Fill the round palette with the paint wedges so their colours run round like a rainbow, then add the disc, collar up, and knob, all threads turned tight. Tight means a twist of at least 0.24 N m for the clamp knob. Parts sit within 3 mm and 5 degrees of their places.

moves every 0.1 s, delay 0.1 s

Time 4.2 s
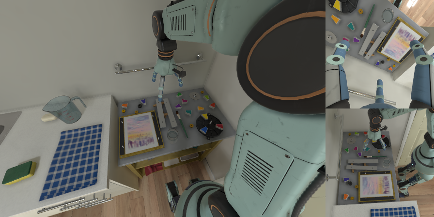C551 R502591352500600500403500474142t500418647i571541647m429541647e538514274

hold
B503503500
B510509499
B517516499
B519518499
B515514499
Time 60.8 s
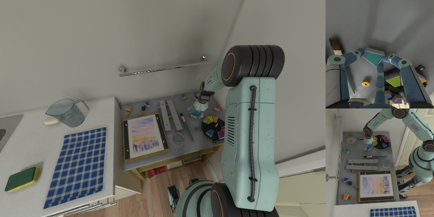C551 R563670368500600500597500476035t500453647i512509647m488509647e554541312

Rm501494498
hold
R500499500
R500492500
R500485500500498500500
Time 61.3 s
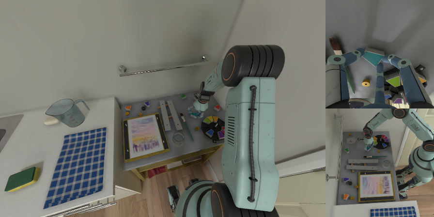C551 R563670368500600500597500476035t500452647i511508647m488508647e554541312

R500481499500484500500
R501481497499468500500
R501483495499459500500
R502486493500454500500
R502491489500452500500
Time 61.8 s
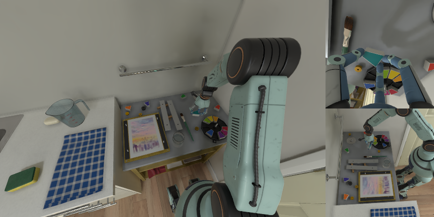C551 R563660367500600500597500524035t500452647i511508647m488508647e554535307

R503494486500452500500
R504496485500452500500
R504497485499452500500
R503498485499452500500
R503499485500452500500
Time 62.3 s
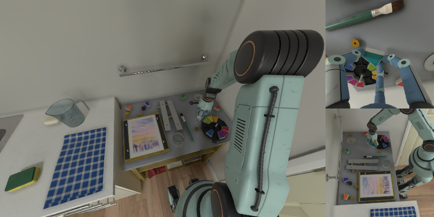C551 R565657359500600500541500591035t500452647i511508647m488508647e554531302

R503500484500453501500
R503500484500452501500
R503500485500452500500
R503500485500452500500
R504500484500451500500
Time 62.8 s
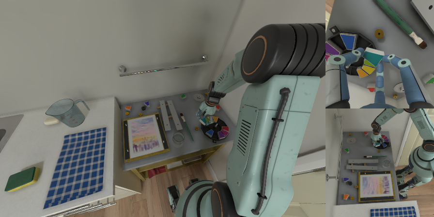C551 R566657350499600500454500589035t500452647i511508647m488508647e555527298

R504500484500452500500
R503501484500452500500
R503501485500453500500
R503502485500452500500
R503503485500454501500
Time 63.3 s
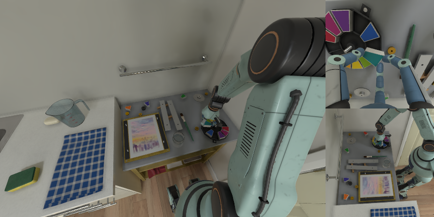C551 R568658342499600499402499520035t500452647i511508647m488508647e556524294

R503506489500465500500
R502509492500477500500
R500509496500489500500
R500506499500496500500
R500503500
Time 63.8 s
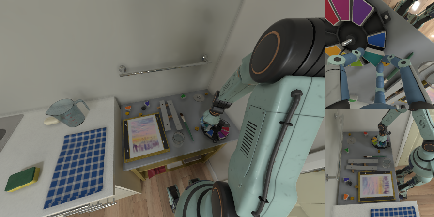C551 R569661337498600499404498473035t500452647i511508647m488508647e557524294

R500502500
hold
hold
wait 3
R500504499
R501508499499499499500
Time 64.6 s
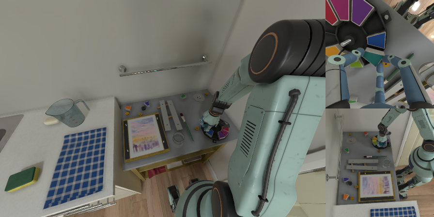C551 R569662337498600499404498473035t500452647i511508647m488508647e557525295

R501509499
R500507499500499499500
R500506499500500499500
R500505500
R500505500
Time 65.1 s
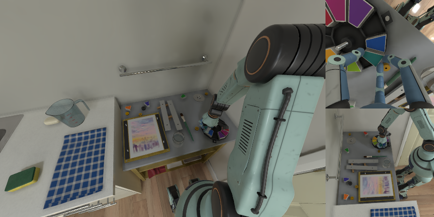C551 R569666337500600498404500472035t500452647i511508647m488508647e557527298

R500504500
R500503500
R500502500
hold
hold
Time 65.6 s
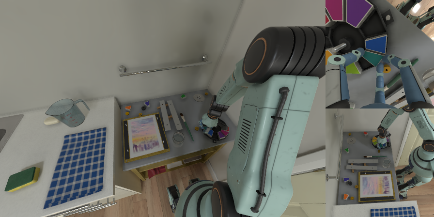C551 R569668337500600498404500472035t500452647i511508647m488508647e557528299

Rt500492500i502501500m498501500
hold
Rt500492500
Rt500492500i503501500m498501500
Rt500495500m498501500
Rt500497500i502501500m498501500
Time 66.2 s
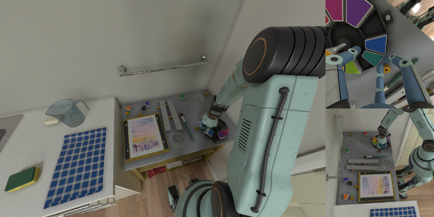C551 R569668337500600498404500472045t500442647i513510647m486509646e557528299

Ri502501500m498501500
Rt500501500i503501500m498501500
Rm497501500
Ri503500500m497501500
Ri503500500m497501500
Ri503501500m497502500
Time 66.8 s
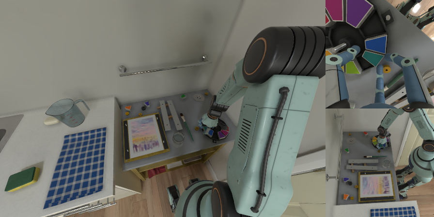C551 R569668337500600498404500472051t500441647i518511647m481511646e557528299

R499499500i503501500
R499491500500502500500i503501500m498501500
R497482501501505500500i502501500
R488475504502515500500
R476473508503526500500
R460480514504535501500
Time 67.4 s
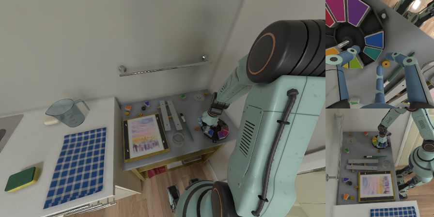C551 R567661338500600499402500482056t500441647i521512647m479512646e555524294

R449492518504539501500
R444498521504541502500
R442500521505542503500
R443500520505541504500
R441500520505543505500
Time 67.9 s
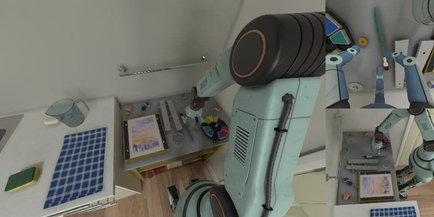C551 R541656347501600507414498551056t500441647i521512647m479512646e544523292

R443500520505542506500
R442500521506542506500
R442501520505542507500
R442500520505542508500
R442500521505542509500
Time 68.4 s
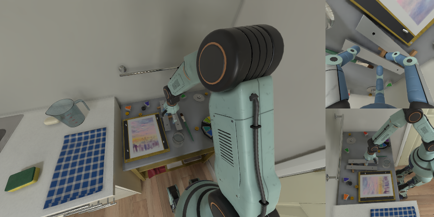C551 R510656358501599515475485596056t500441647i521512647m479512646e530528296

R443500520506541509500
R443501520506541510500
R444501520505540510500
R444500520505540511500
R444500520506540512500
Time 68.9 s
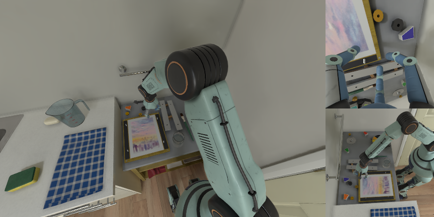C551 R478656369501597524551479583056t500441647i521512647m479512646e515538300

R444500520506540513500
R443501520505540513500
R446504520505538513500
R451509518505535513500
R468515512504524510500
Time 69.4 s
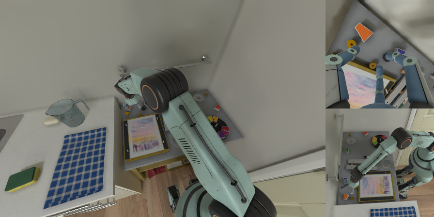C551 R447656380501595532597491524056t500441647i521512647m479512646e499556304

R485519506503515506500
R495514503502507503500
hold
hold
R501500500500500500500
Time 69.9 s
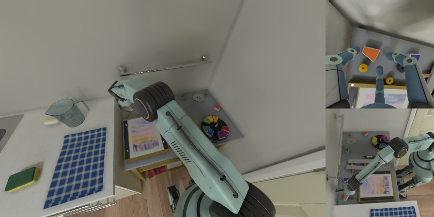C551 R438663384501593536600500498056t500441647i521512647m479512646e493566306

Rt500498500i498499501m502499501
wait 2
Ri498499501m502499501
Ri498499500m502499500
Ri498498500m502499500
Ri497498500m503498500
Ri497498500
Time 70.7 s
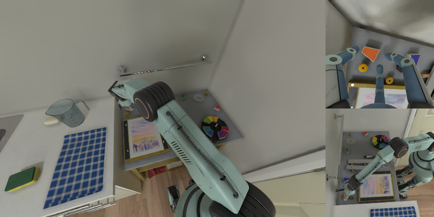C551 R438663384501593536600500498053t500440647i518511648m481511648e493566306

Ri497498500m503498500
Ri496498499m504498499
Ri496498499m504498499
Rm504498499
Ri498499499
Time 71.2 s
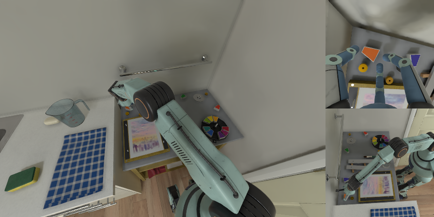C551 R438663384501593536600500498046t500440647i514508647m486508647e493566306

R500501500
R499506501
R499511503
R499513503
R499513502
